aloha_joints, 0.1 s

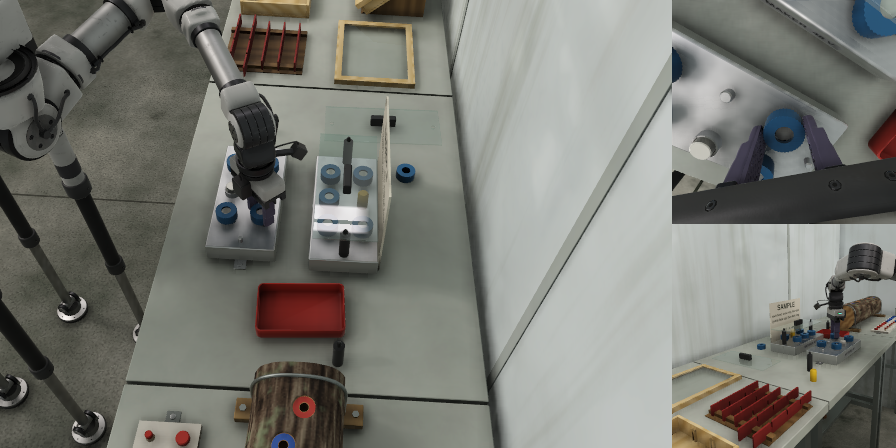R joints -83 105 97 127 82 75 -102, 601 132 68, 0 0 -100, 86 -51 0, 42. Torso joints 629. Base. Camera 956 -529 968, -18 60 -78, 94 33 4
[-1.443, 1.831, 1.698, 2.216, 1.436, 1.316, -1.779, 0.38, 0.629, 0.000, 0.000, 0.000]

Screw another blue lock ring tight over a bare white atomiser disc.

[-1.443, 1.830, 1.700, 2.217, 1.438, 1.315, -1.780, 0.29, 0.629, 0.000, 0.000, 0.000]
